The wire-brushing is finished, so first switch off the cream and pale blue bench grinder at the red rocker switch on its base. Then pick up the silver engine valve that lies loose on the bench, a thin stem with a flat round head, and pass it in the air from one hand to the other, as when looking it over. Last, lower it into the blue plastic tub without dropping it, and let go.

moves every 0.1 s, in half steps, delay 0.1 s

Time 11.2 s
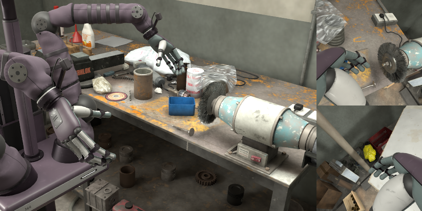C526 R472615445576555534514537408114t515476637i521609641m504609641r487610636l472611618e338581483 L516622588519565427426461445114t515524637i521391641m504391641r487390636l472389618e395583595

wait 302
Rt503501501i500502500
Rt526518504i501513496m500508500r500502500
Rt560553496i502523491m500522498r499514498l498504498
Rt567589473i504537479m500542491r497530491l495511493
Rt533607451i505534476m500544483r495540482l490519485
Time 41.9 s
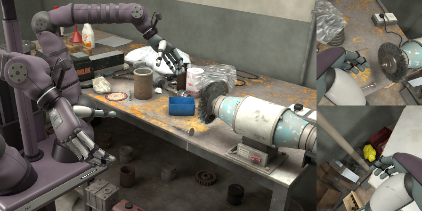C526 R472615445576555534514537408114t533486641i522618638m504615641r487612636l472611618e338581483 L516622588519565427426461445114t515524637i521391641m504391641r487390636l472389618e395583595

Rt486591450m500530483r496530482l489520482
Ri502511489m500513489r498516488l493512488
Rt486517490i501504496m500506494r499505495
Rt492500504i501494507m500482513r500495504l499500499
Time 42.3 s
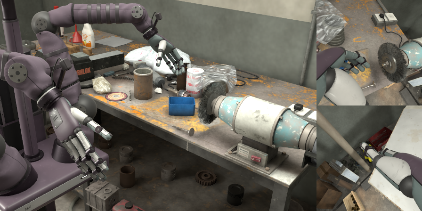C526 R472615445576555534514537408033t570613585i527657612m504665622r482656616l460632601e338581483 L516622588519565427426461445114t515524637i521391641m504391641r487390636l472389618e395583595

Rt492489514i502479519m501420524r502452524l501481513
Rt482483518i503471523m501373485r507390505l509429515
Rt471479515i500471519m502395431r509384447l517401476
Rt474486507i500481510m500452426r506429427l515426440
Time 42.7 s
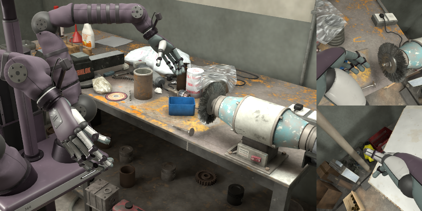C526 R472615445576555534514537408000t561603598i529639629m505579642r485599639l462603619e338581483 L516622588519565427426461445114t515524637i521391641m504391641r487390636l472389618e395583595

Rt484493500i500491505r502484449l509474443
Ri501496502m500501490
Rt503490501i500497502r500500495l501502493
Rt500497500i500497501r500500497
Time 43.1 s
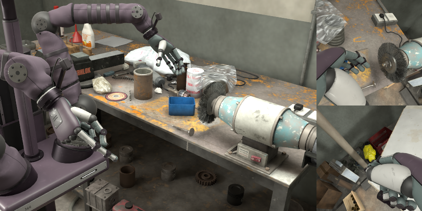C526 R472615445576555534514537408000t534592605i530620640m505531568r491528566l478530558e338581483 L516622588519565427426461445114t515524637i521391641m504391641r487390636l472389618e395583595

Rt499498500
R509504505498498498500r500501498
R520510509495494497500r500502497
R544522519491486493500
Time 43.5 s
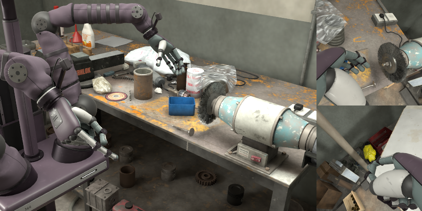C526 R472615445576555534514537408000t534589606i529617641m505531567r491528563l479530556e338581483 L516622588519565427426461445114t515524637i521391641m504391641r487390636l472389618e395583595

R566534530486480488500
R590546540481474483500
R601554546479470481500
R584546541483474485500
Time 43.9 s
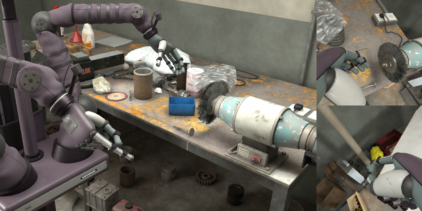C526 R480619448576554536522531408000t534589606i530617641m505531567r491530561l479530556e343580481 L516622588519565427426461445114t515524637i521391641m504391641r487390636l472389618e395583595

R556532531488482490500
R529516517495490493500 L498498500
R516508512497494494500
R513506506497496496500
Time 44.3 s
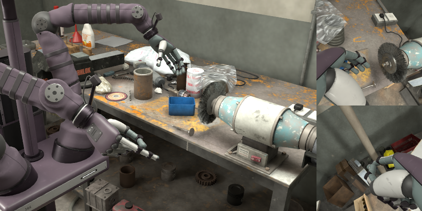C526 R493626454575552541536520409000t534588606i530617641m505531567r491530561l479530556e352579478 L516623588519565427426460445114t515524637i521391641m504391641r487390636l472389618e395583595

R513506504497496496500
R513506504497496496500
R513506506497496496500
R513506506497496496500
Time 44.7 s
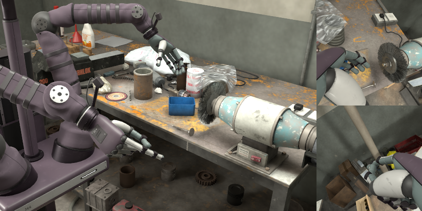C526 R495627455575551542539518410000t534588606i530617641m505531567r491530561l479530556e353579477 L516622589519565427426460445114t515524637i521391641m504391641r487390636l472389618e395583595

R513502506497496496500
R513502504497496496500
R513502506497496496500
R512508508498496498500
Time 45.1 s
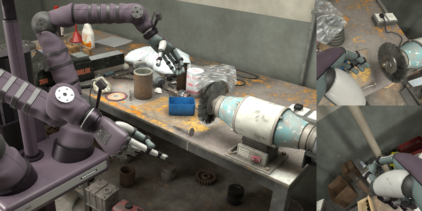C526 R497628456574551543541516410000t534588606i530617641m505531567r491530561l479530556e355579476 L516622589519565427426460445114t515524637i521391641m504391641r487390636l472389618e395583595

R514514512496494499500
R514516510496494501500e514508475
R513512508496494499500e511510468
R511506506497496496500e503514459
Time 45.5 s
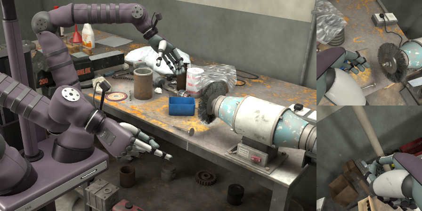C526 R500630458573552544544514411000t534588606i530617641m505531567r491530561l479530556e357579475 L516622589519565427426460445114t515524637i521391641m504391641r487390636l472389618e395583595

R517508507497494494500e507522444
R522508511497492494500e508534426
R528508510495490493500
R528506511494490491500
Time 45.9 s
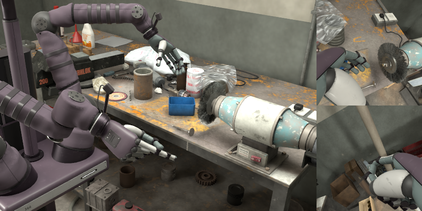C526 R503632459573552545547511412000t534588606i530617641m505531567r491530561l479530556e359582467 L516622589519565427426460445114t515524637i521391641m504391641r487390636l472389618e395583595

R531508513494490491500
R533512515495490493500
R533514517493490493500
R546524523490486491500
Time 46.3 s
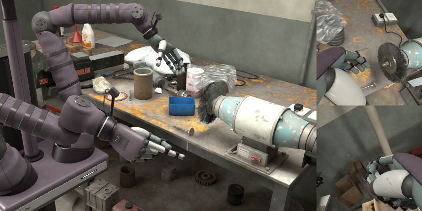C526 R508634461572550548552506415000t534588606i530617641m505531567r491530561l479530556e362589455 L516622588519565427426460445114t515524637i521391641m504391641r487390636l472389618e395583595

R569538535486478486500
R589554548481472483500e603634375
R599564557479468481500e619668375
R595572561478468479500e624690390
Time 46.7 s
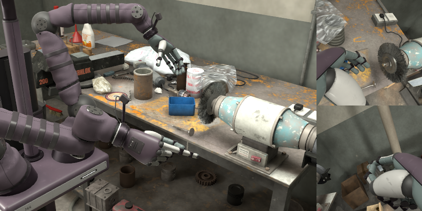C526 R517639466570550552561497421000t534588606i530617641m505531567r491530561l479530556e372601441 L516622589519565427426461445114t515524637i521391641m504391641r487390636l472389618e395583595

R586578565478470479500e620702415
R579584570478470479500e616710442
R575586571479472481500e608704470
R573588573479470481500e603698495
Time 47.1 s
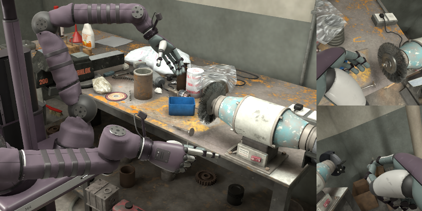C526 R532651477565550557573481434000t534588606i530617641m505531567r491530561l479530556e391630425 L516622588519566427426460445114t515524637i521391641m504391641r487390636l472389618e395583595

R571588573481472481500e596690516
R571590573481470481500e589680536
R569588574481472481500e586662553
R569590572479470481500e578642564
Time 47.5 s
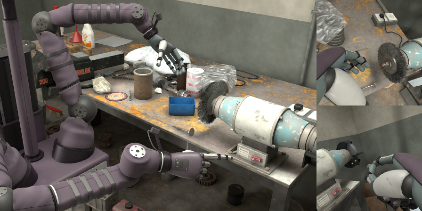C526 R544665488560551562580467450000t534588606i530617641m505531567r491530561l479530556e407660426 L516622588519566427426461445114t515524637i521391641m504391641r487390636l472389618e395583595

R569588574479470481500e573620573
R568584570481472483500e567594576
R563578564483474483500e561568573
R552564554486480486500e551542562
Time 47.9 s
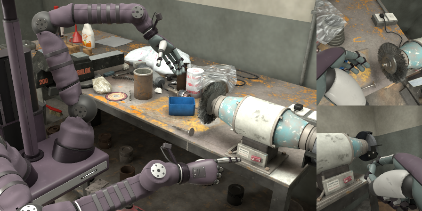C526 R555680500554553566583454469000t534588606i530617641m505531567r491530561l479530556e419680437 L516623588519566427426460445114t515524637i521391641m504391641r487390636l472389618e395583595

R537548540488484488500e538524546
R523530527
hold
R503504504498498498500
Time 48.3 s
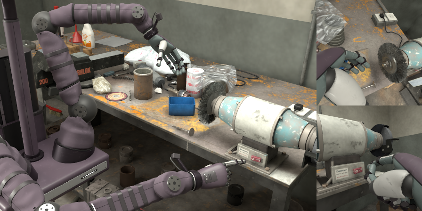C526 R563689508550554567583447481000t534588606i530617641m505531567r491530561l479530556e426685445 L516623589519566427426460445114t515524637i521391641m504391641r487390636l472389618e395583595

hold
R498498500
hold
hold
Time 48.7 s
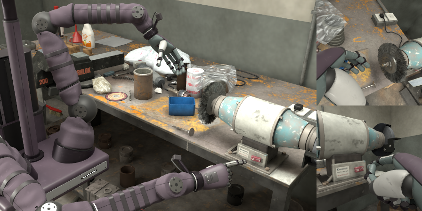C526 R563690508550555567582446482000t534588606i530617641m505531567r491530561l479530556e427685446 L516623589519565427426460445114t515524637i521391641m504391641r487390636l472389618e395584595

hold
hold
R496496501
hold
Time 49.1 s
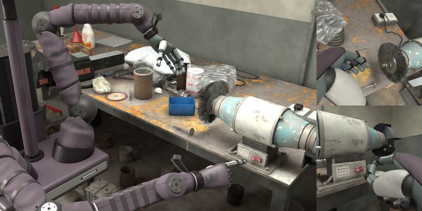C526 R563690508550555567582446482000t534588606i530617641m505531567r491530561l479530556e427685446 L516623589519565427426460445114t515524637i521391641m504391641r487390636l472389618e395584595

hold
hold
hold
hold
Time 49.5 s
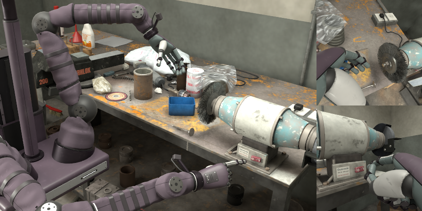C526 R563690508550555567582446482000t534588606i530617641m505531567r491530561l479530556e427685446 L516623589519565427426460445114t515524637i521391641m504391641r487390636l472389618e395584595

hold
hold
hold
hold
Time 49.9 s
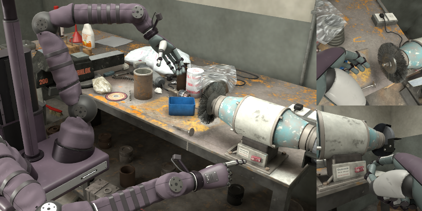C526 R563690508550555567582446482000t534588606i530617641m505531567r491530561l479530556e427685446 L516623589519565427426460445114t515524637i521391641m504391641r487390636l472389618e395584595

hold
hold
hold
hold
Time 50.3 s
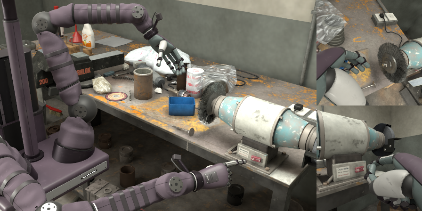C526 R563690508550555567582446482000t534588606i530617641m505531567r491530561l479530556e427685446 L516623589519565427426460445114t515524637i521391641m504391641r487390636l472389618e395584595

hold
hold
hold
hold
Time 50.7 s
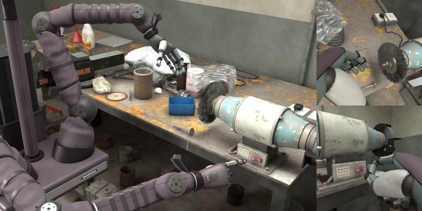C526 R563690508550555567582446482000t534588606i530617641m505531567r491530561l479530556e427685446 L516623589519565427426460445114t515524637i521391641m504391641r487390636l472389618e395584595

hold
hold
hold
hold
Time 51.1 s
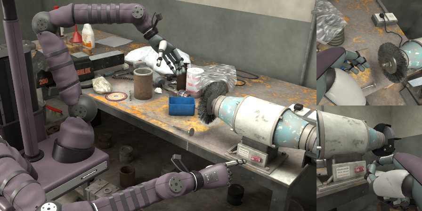C526 R563690508550555567582446482000t534588606i530617641m505531567r491530561l479530556e427685446 L516623589519565427426460445114t515524637i521391641m504391641r487390636l472389618e395584595

hold
hold
hold
hold
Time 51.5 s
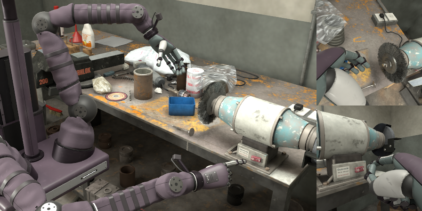C526 R563690508550555567582446482000t534588606i530617641m505531567r491530561l479530556e427685446 L516623589519565427426460445114t515524637i521391641m504391641r487390636l472389618e395584595

hold
hold
hold
hold
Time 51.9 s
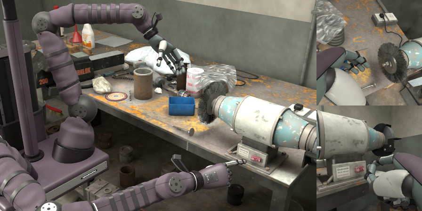C526 R563690508550555567582446482000t534588606i530617641m505531567r491530561l479530556e427685446 L516623589519565427426460445114t515524637i521391641m504391641r487390636l472389618e395584595

hold
hold
hold
hold
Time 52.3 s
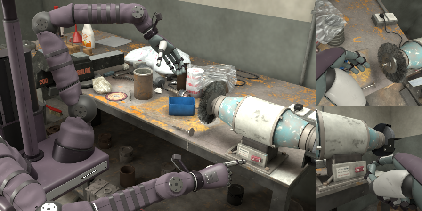C526 R563690508550555567582446482000t534588606i530617641m505531567r491530561l479530556e427685446 L516623589519565427426460445114t515524637i521391641m504391641r487390636l472389618e395584595

hold
hold
hold
hold
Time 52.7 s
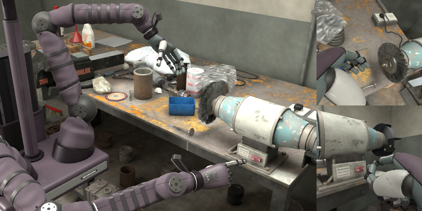C526 R563690508550555567582446482000t534588606i530617641m505531567r491530561l479530556e427685446 L516623589519565427426460445114t515524637i521391641m504391641r487390636l472389618e395584595

R503500508
R511506514
R525514530
R535520541
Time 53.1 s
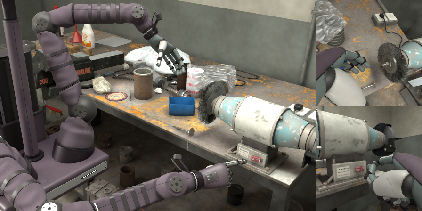C526 R564690509550555567582446482000t534588606i530617641m505531567r491530561l479530556e428685447 L516623588519565427426460445114t515524637i521391641m504391641r487390636l472389618e395584595

R540520544
R538516542
R530508534
R523504527
